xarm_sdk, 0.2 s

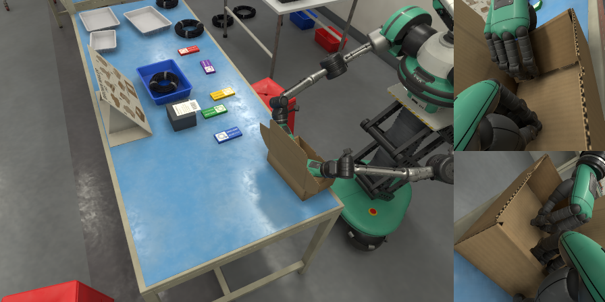R 632 -75 776, 29 9 -95, -15 99 5, 39, tips 15 23 124, 21 76 125, 4 77 125, -13 74 122, -28 76 109. L 604 52 766, 10 -15 -98, -54 82 -18, 0, tips 14 -47 122, 22 -50 125, 4 -47 123, -13 -51 122, -28 -53 109. Base. Camera 1191 616 1794, -26 -59 -76, -92 39 1
right.set_servo_cartesian([631.6, -75.4, 776.2, 176.9, 17.5, -172.4])
right.set_gripper_position(342)
right.move_thumb(15.4, 22.8, 123.9)
right.move_index(21.0, 75.9, 125.2)
right.move_middle(3.9, 77.0, 124.9)
right.move_ring(-12.6, 74.4, 121.8)
right.move_little(-27.5, 76.0, 109.0)
left.set_servo_cartesian([604.2, 52.4, 765.9, -169.5, -0.2, -147.0])
left.set_gripper_position(0)
left.move_thumb(14.5, -47.3, 121.9)
left.move_index(22.3, -50.5, 125.4)
left.move_middle(4.0, -46.8, 123.3)
left.move_ring(-12.7, -50.9, 121.6)
left.move_little(-27.7, -52.6, 109.5)
base.move(0.0, 0.0, 0.0)

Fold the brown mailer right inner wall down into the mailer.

right.set_servo_cartesian([637.1, -77.2, 769.7, 179.3, 15.6, -172.7])
right.set_gripper_position(205)
right.move_thumb(15.4, 33.8, 121.9)
right.move_index(21.0, 67.9, 124.2)
right.move_middle(3.9, 72.9, 124.9)
right.move_ring(-12.6, 70.4, 121.8)
right.move_little(-27.5, 73.0, 109.0)
left.set_servo_cartesian([603.2, 54.0, 752.8, -170.5, -0.2, -147.1])
left.move_thumb(19.8, -74.8, 105.2)
left.move_index(18.8, -31.6, 116.0)
left.move_middle(5.2, -40.5, 120.4)
left.move_ring(-12.7, -51.6, 121.6)
left.move_little(-27.7, -53.0, 109.5)
base.move(0.2, 0.1, 0.0)
